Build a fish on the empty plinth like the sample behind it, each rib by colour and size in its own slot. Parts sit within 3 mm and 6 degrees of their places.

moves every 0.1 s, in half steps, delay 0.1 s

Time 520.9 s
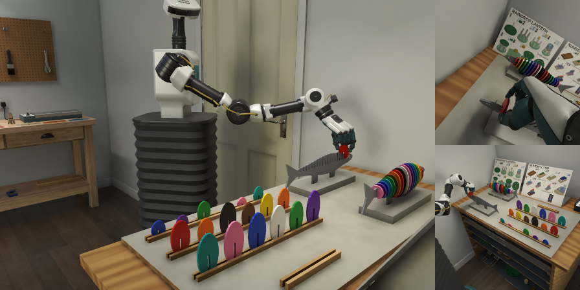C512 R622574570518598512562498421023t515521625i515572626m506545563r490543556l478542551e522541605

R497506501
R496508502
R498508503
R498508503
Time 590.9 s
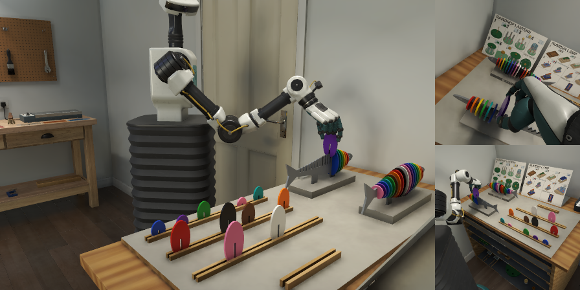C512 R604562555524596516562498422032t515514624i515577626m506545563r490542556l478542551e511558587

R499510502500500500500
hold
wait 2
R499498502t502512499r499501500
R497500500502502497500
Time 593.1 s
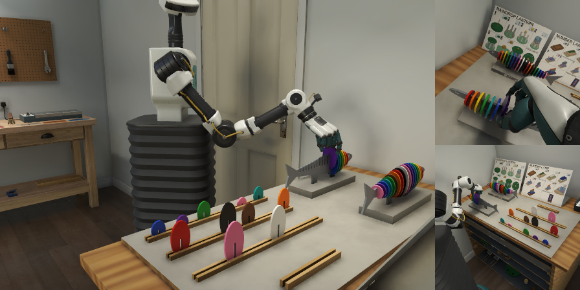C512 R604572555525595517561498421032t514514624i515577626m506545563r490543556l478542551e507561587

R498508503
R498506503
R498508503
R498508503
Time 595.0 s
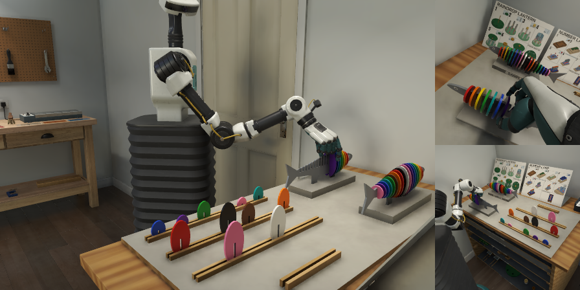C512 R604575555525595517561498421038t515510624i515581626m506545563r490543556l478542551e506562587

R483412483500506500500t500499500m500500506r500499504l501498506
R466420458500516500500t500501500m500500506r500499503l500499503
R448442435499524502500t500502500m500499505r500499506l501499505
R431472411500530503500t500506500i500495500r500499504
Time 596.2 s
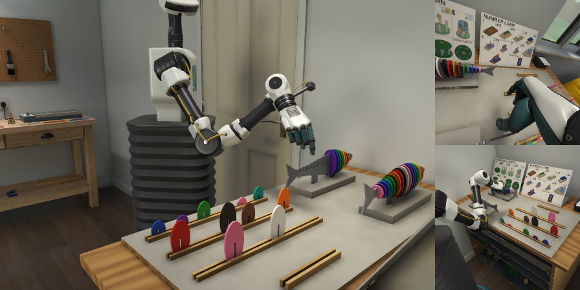C512 R566559503528596501505499400039t515510624i515584626m506543575r490540566l478539560e487561542

R416498390500540503500
R416498390499540504500
R416498390500540503500
R417500393500540503500
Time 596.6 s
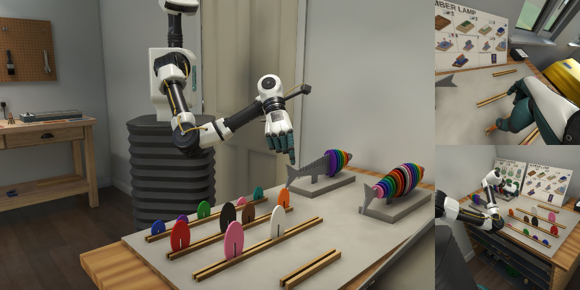C512 R548560479525597494476500403039t515510624i515584626m506543575r490540566l478539560e470550520

R415498392499540502500
R416498390499540502500
R418496389500540503500
R418498391500538503500
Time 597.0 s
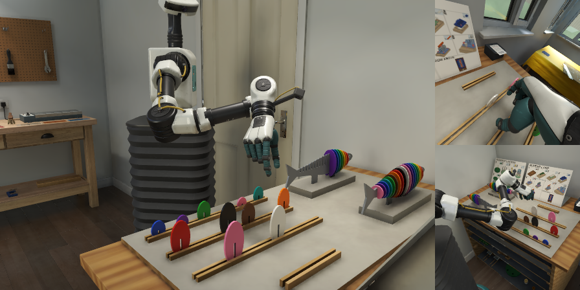C512 R531560456521597487450500414039t515510624i515584626m506543575r490540566l478539560e457531507

R418500391499538504500
R423506398498536503500
R433520412499532502500
R450542436499524502500
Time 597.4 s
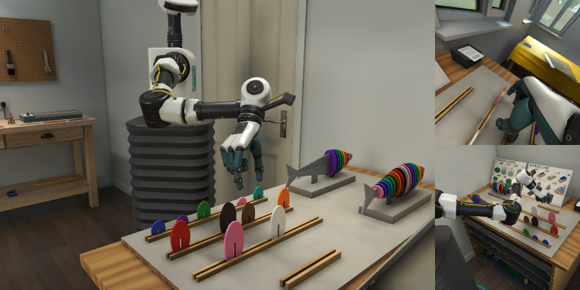C512 R514562433516597483429499430039t515510624i515584626m506543575r490540566l478539560e458527505

R467560461499516502500
R485560484499508502500
R494546498
R499522504
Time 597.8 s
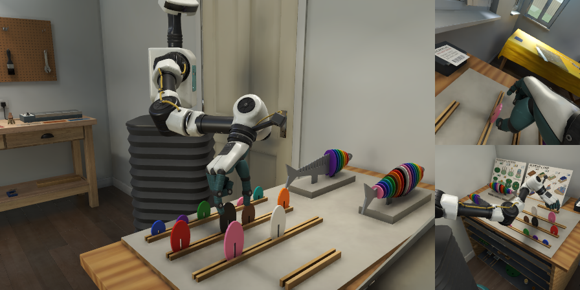C512 R508573425513597482422499438039t515510624i515584626m506543575r490540566l478539560e464534509

R499506504
hold
hold
hold
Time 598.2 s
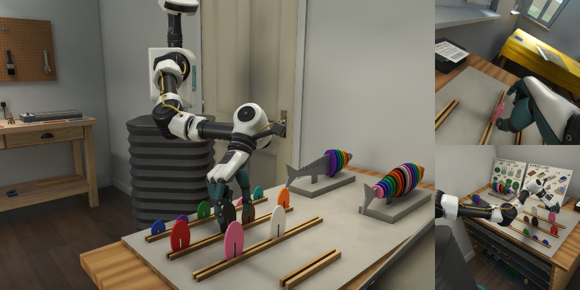C512 R508575425513597481422498437039t515510624i515584626m506543575r490540566l478539560e465535509

hold
hold
R498496506
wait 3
R499512504
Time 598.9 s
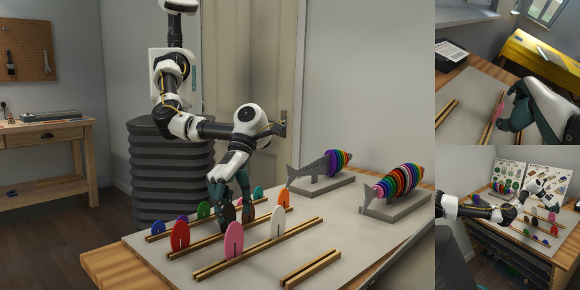C512 R508575425513597481422498437039t515510624i515584626m506543575r490540566l478539560e464535509

R500528503
R500536503
R499532502
R499528504
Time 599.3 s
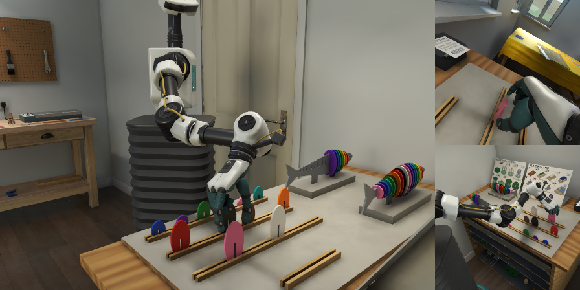C512 R508582425513597481422498437039t515510624i515584626m506543575r490540566l478539560e467538511

R499524504t500505500i500496500
R499518504
R498512503t500505500i500495500
R498504503t500504500i500495500
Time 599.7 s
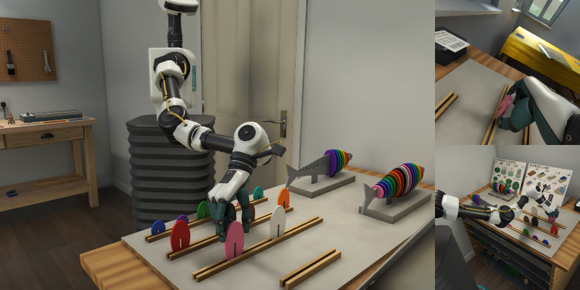C512 R508587425513597481422498437033t515514624i515581626m506543575r490540566l478539560e469540513

Rt500499500i500499500
Rt500504500i500496500m500500499l501500499
Rt501509499i501491499m500500497r500500497l501500497
Rt501512499i501489499
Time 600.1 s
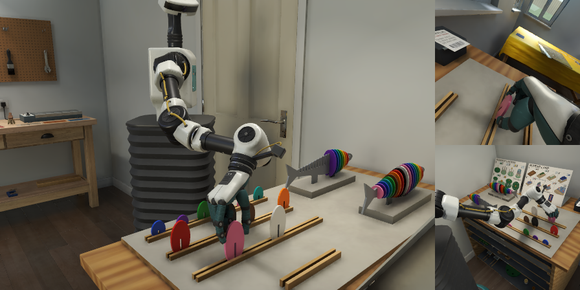C512 R508587425513597481422498437032t515514624i515579626m506543574r490540565l479539559e469540513

Rm500500497r500500497
Rt500512498i501488498m500500497r500500497l501500498
R498486503m500500497l501500498
R498468503m500500497r500500497l500500498
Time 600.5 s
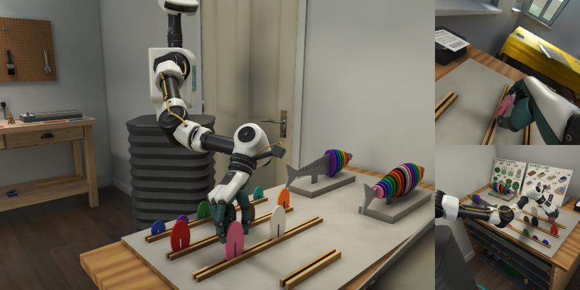C512 R508587425513597481422498437031t515515624i515578625m506543570r490540561l479539556e469540513

R503442510500498500500m500500497r500500497l500500498
R509420519500496500500
R523414539500488500500m500500497r500501497l500501498
R542430565500478500500
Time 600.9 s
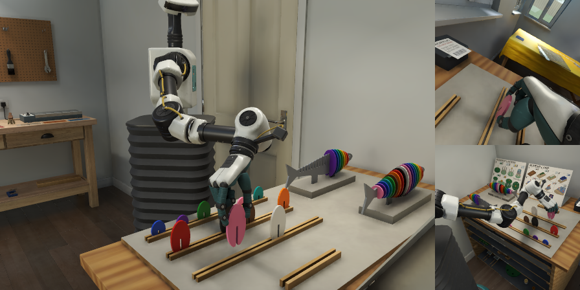C512 R511574428514597481424498435031t515515624i515578625m506543566r490540559l479540553e462534509

R559450589500470500500m500500497l500501498
R570462605500464500500
R576468609502462501500m500501498r500501499l500501499
R578470611502460501500
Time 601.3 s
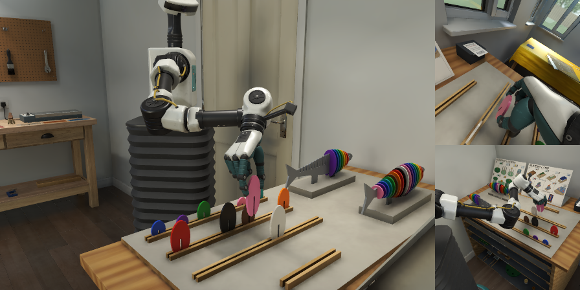C512 R524565448517597485442497419031t515515624i515578625m506544564r490541557l478541552e457532507

R581470610501460498500
R580470612501462498500m500501500r500502499
R578470611501462498500
R580470612500460500500
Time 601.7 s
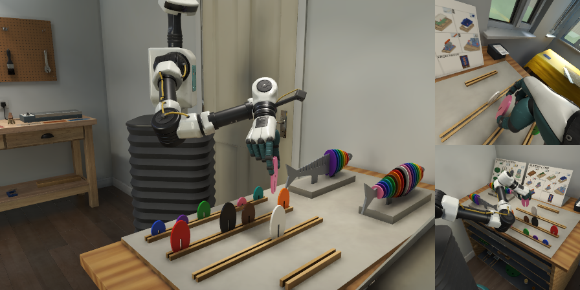C512 R541560471521597490467498406032t515515624i515578625m506545563r490543556l478541551e467546517

R581470610500460500500
R581470610500462500500
R578470611500462500500
R578470611500460500500
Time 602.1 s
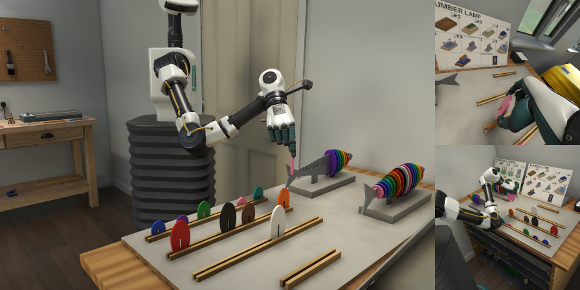C512 R557554493522597496494498400032t515515624i515578625m506545563r490543556l478541551e487558536

R578468611500460500500
R576468609500462500500
R575470608500462500500
R576470609500462500500
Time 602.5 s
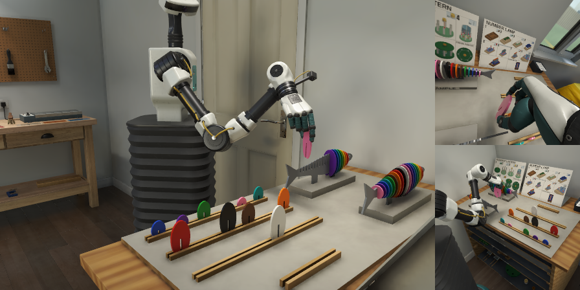C512 R574548516522597503521498402032t515515624i515578625m506545563r490543556l478541551e504559557

R576470609501462498500
R578470611501460498500
R573476607500462500500
R567488598500466500500
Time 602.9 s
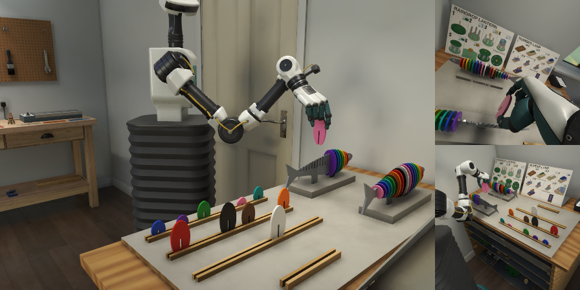C512 R590543538520598509547498412032t515515624i515578625m506545563r490543556l478541551e516553576

R556516583501472498500
R545548564501478498500t502513499
R527572544501484498500
R511582523
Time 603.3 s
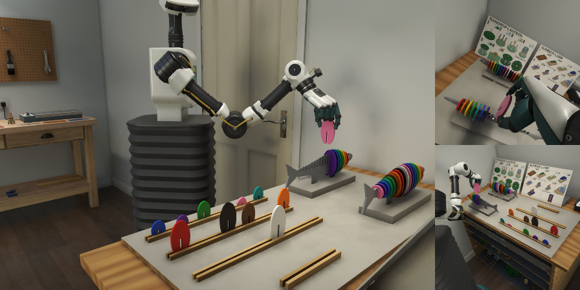C512 R600552552518598512561498421032t516515624i515578625m506545563r490543556l478541551e515553586

R501574508
R499554502
R499530502
R498510503
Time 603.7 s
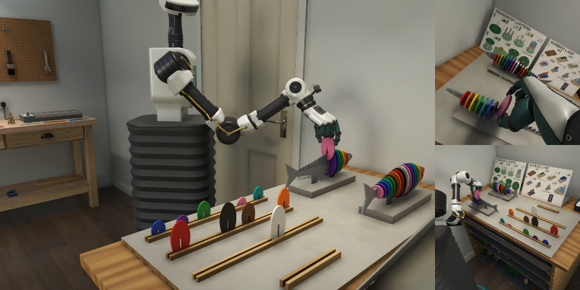C512 R600564553519597513562498422032t516515625i515579625m506545563r490543556l478541551e510558587

R498500503
Rt500512498i501488499
hold
hold
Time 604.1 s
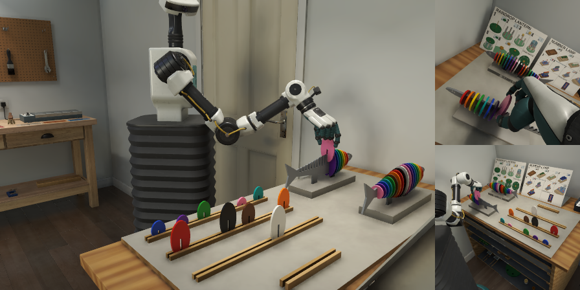C512 R600565553519597513562498422032t516515624i515579625m506545563r490543556l478541551e510559587

hold
R497496500
hold
R497496500
hold
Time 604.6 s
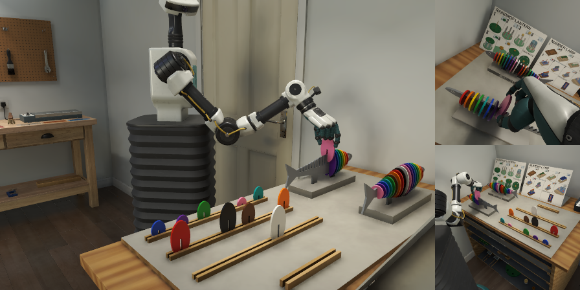C512 R600565553519597513562498421032t515515624i515579625m506545563r490543556l478541551e510559587

hold
hold
R498498503497498500500
R498500503
R496504505496498499500
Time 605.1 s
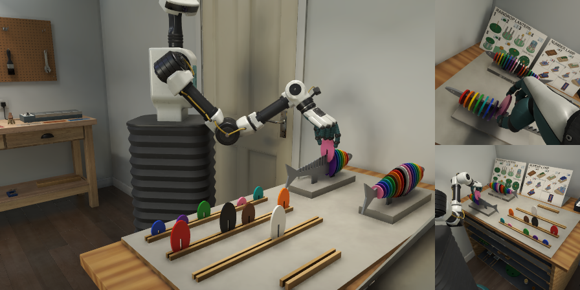C512 R600565553519598512563498422032t515515624i515579625m506545563r490543556l478541551e510559587

R498506503
R498508503
R499508502
R499508502
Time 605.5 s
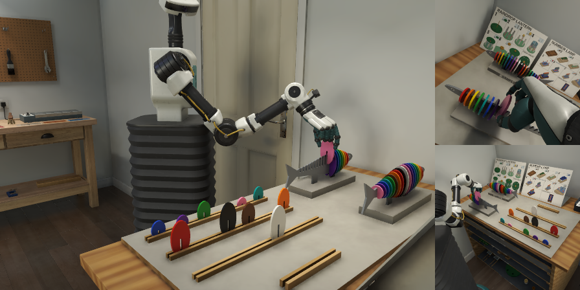C512 R600567553519598511563496422032t515515624i515579625m506545563r490543556l478541551e508560588

R499508502
R498508503
R498508503
R499508502
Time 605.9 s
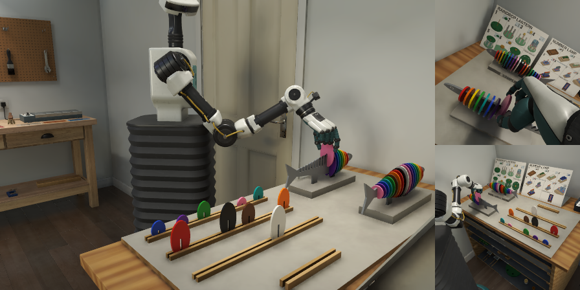C512 R600570553519598511563496422032t515515624i515579625m506545563r490543556l478541551e507561588

R499508502
R499508502
R498508503
R499508502
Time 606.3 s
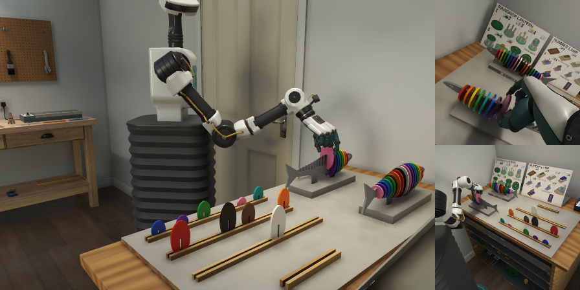C512 R600572553519598511563496422032t515515624i515579625m506545563r490543556l478541551e507561588

R499510502
R499510502502500501500
R498508503
R499508502
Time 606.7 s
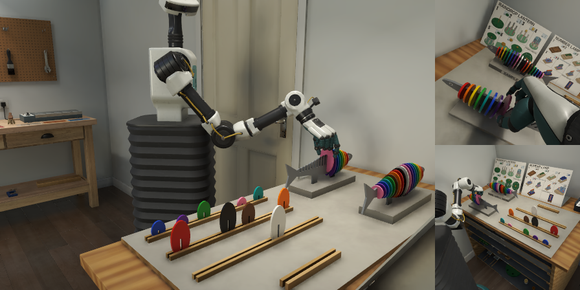C512 R600575553518598511563497422032t515515624i515579625m506545563r490543556l478541551e506562587

R499510502
R499508502
R499508502
R499508502
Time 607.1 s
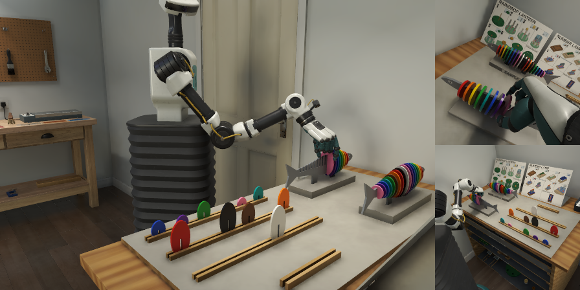C512 R600577553518598511563497422032t515515624i515579625m506545563r490543556l478541551e505563587

R499508502
R498504503
hold
R498498503
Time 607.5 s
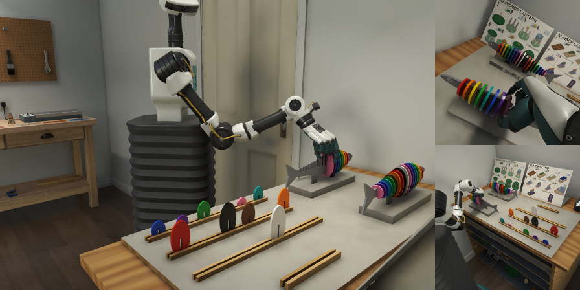C512 R600579553518598511563497422032t515515624i515579625m506545563r490543556l478541551e504563587

Rt499512499
hold
hold
hold
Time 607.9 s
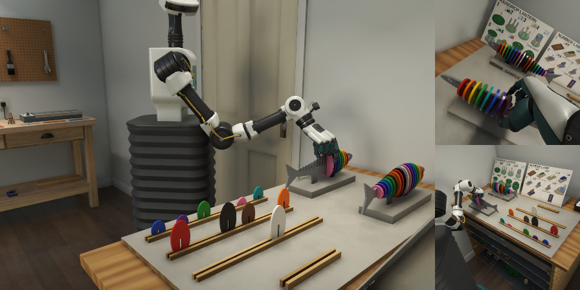C512 R600579553518598511563497422032t514515624i515579625m506545563r490543556l478541551e504563587

R499496502t501506499i501494499
Rt501500500i500499500
R499494502t500498500i500502500
R499490502t500496500i500504500
R498472503t500494500i500506500m500499503r500499502l500500501
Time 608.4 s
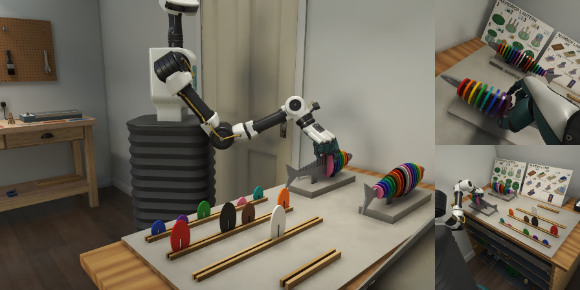C512 R600578552518598512563497422035t514513624i515581625m506545563r490543556l478541551e505563587

R497452500i500504500m500499507r500497503l500499504
R493424493500504500500t501497500m500498508r500498506l500499503
R484410478502512501500m500499507r500499504l501498505
R468418452500522500500m500500504l500500503
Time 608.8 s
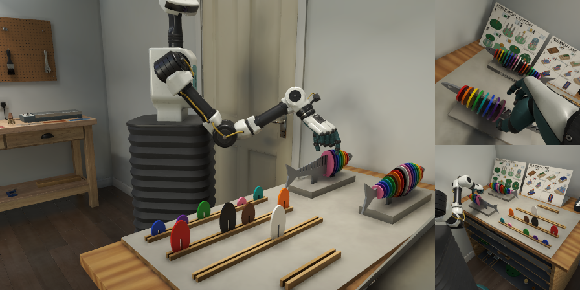C512 R599565550519598511560498420041t515508624i515585625m506543571r490540561l478540555e509559586

R451446425500532500500t500501500i500499500m500501503r500500505l501499505
R434474400500544500500t500506500i500495500m500500501r500500504l501500502
R426492387500552500500t499500500i500499500m500500501r500500504l501499502
R423500381500554500500t500504500i500495500r500500501
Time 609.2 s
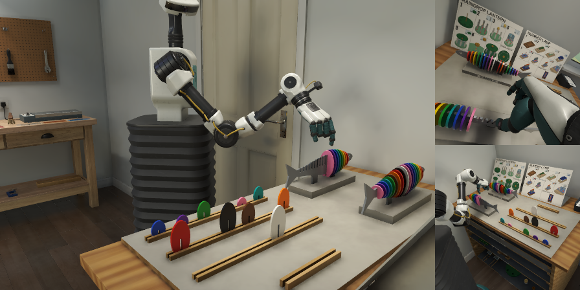C512 R587559531522597506534498406036t515511624i515582625m506543574r490540565l479539559e507560573

R425500382500552500500t500499500i500502500
R423502381499554502500
R423500381499554502500
R423500381499554502500t500499500
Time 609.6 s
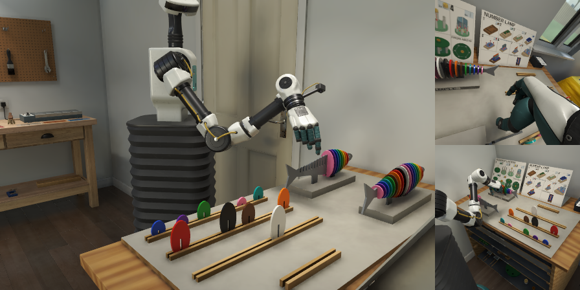C512 R572560505522597498497498400038t515511625i515583625m506543574r490540566l479539559e500560554

R422500379500556500500
R423500381500554500500
R423500381500554500500
R425500379497554500500
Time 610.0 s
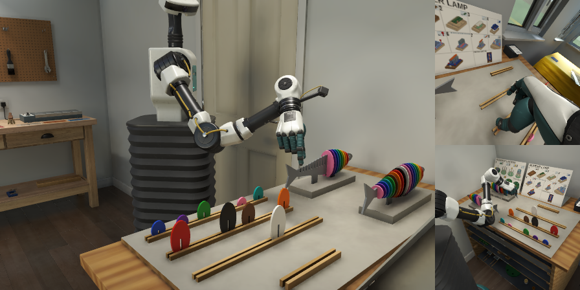C512 R556561479520597490459499409038t515510625i515584625m506543574r490540566l479539559e492554535

R427500383497552500500
R431506391500550500500
R437516403500546500500
R451540425499536502500
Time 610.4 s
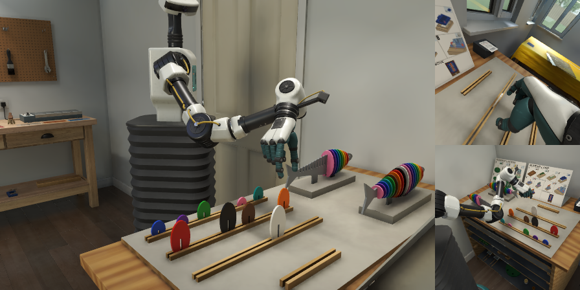C512 R542563456515598483429499429038t515510625i515584625m506543574r490540566l479539559e489545524

R466560448497524500500
R483560475
R494542495498504499500
R498522503
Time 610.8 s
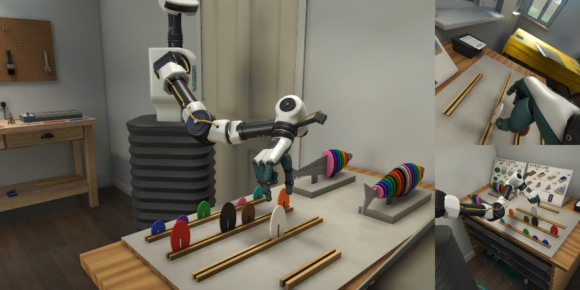C512 R537575448513597481422498438038t515510625i515584625m506543574r490540566l479539559e489545524

R498504503500500500500
hold
hold
hold
R498514503
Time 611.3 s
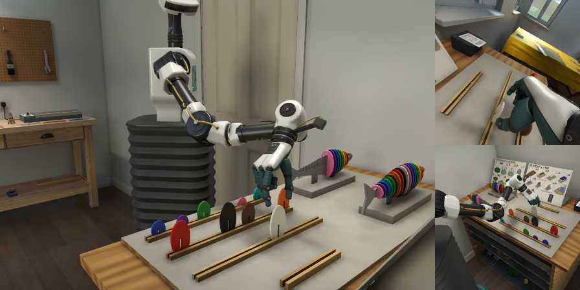C512 R537576448513597481422498438038t515510625i515584625m506543574r490540566l479539559e489545524

R498530503
R498538503
R500532503
R499530504
